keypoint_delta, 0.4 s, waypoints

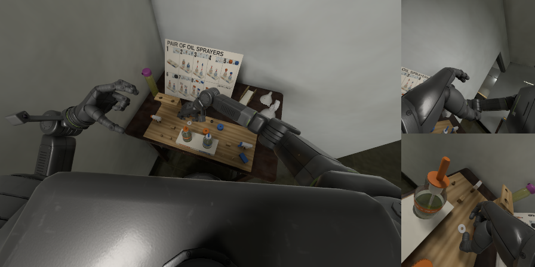R -65 643 396, 0 100 -1, -99 0 15, 22, tips 16 22 106, 17 73 108, 6 44 74, -9 40 66, -21 39 60. L -187 274 199, 93 1 -38, -33 50 -80, 87, tips 15 4 124, 23 -97 126, 7 -98 126, -10 -40 66, -21 -39 59. Base. Head 4 64. Camera 1427, 0 90 44, 100 0 0

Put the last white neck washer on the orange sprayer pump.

R500523502502500499502500499t500501500i500499500m500500500r500500499l500500500 L500501499501498500500497500t500500500i500499500m500500500r500500500l499500499 B500500500 E496500
